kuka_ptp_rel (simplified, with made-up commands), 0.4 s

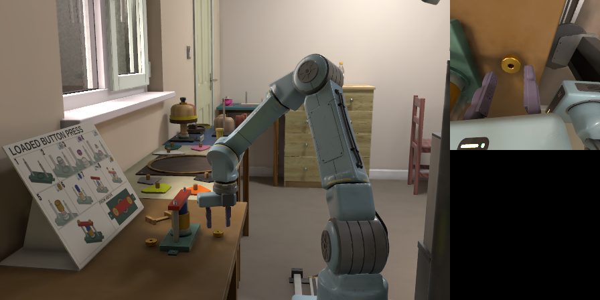R joints 80 31 47 118 -47 52 -134, 366 -298 42, 0 0 -100, -95 -30 0, 41. Torso joints 460. Camera 216 930 491, 12 -97 -19, -99 -12 -1

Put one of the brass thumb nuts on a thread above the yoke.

PTP_REL {A1 -0.93, A2 0.94, A3 -0.85, A4 0.01, A5 -0.73, A6 -0.88, A7 1.18}
